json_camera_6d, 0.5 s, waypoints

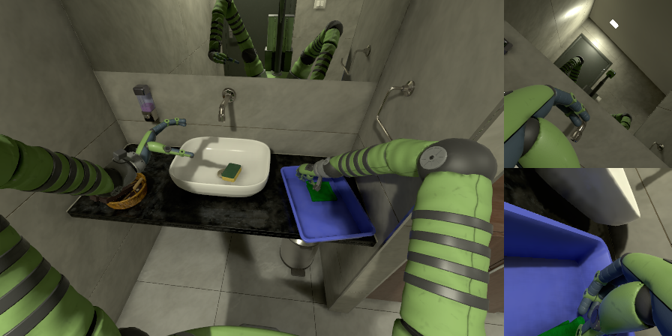R 266 62 990, 28 46 84, -74 -46 49, 35, tips 15 16 147, 23 66 144, 6 66 144. L -212 -96 683, 92 -17 36, 33 82 -47, 118, tips 15 27 141, 23 -110 144, 6 -110 144. Camera 1546, 0 -74 -68
{"right": {"position": [0.266, 0.062, 0.990], "rotation": [-0.609, 0.765, -0.209, -0.741, -0.456, 0.493], "gripper": 0.035, "thumb": [0.015, 0.016, 0.147], "index": [0.023, 0.066, 0.144], "middle": [0.006, 0.066, 0.144]}, "left": {"position": [-0.212, -0.096, 0.683], "rotation": [0.214, -0.550, -0.807, 0.335, 0.818, -0.468], "gripper": 0.118, "thumb": [0.015, 0.027, 0.141], "index": [0.023, -0.110, 0.144], "middle": [0.006, -0.110, 0.144]}}

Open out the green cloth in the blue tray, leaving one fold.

{"right": {"position": [0.266, 0.064, 0.991], "rotation": [-0.609, 0.765, -0.209, -0.742, -0.455, 0.492], "gripper": 0.025, "thumb": [0.015, 0.021, 0.147], "index": [0.023, 0.060, 0.144], "middle": [0.006, 0.060, 0.144]}, "left": {"position": [-0.212, -0.096, 0.683], "rotation": [0.214, -0.549, -0.808, 0.335, 0.818, -0.467], "gripper": 0.118, "thumb": [0.015, 0.027, 0.141], "index": [0.023, -0.110, 0.144], "middle": [0.006, -0.110, 0.144]}}
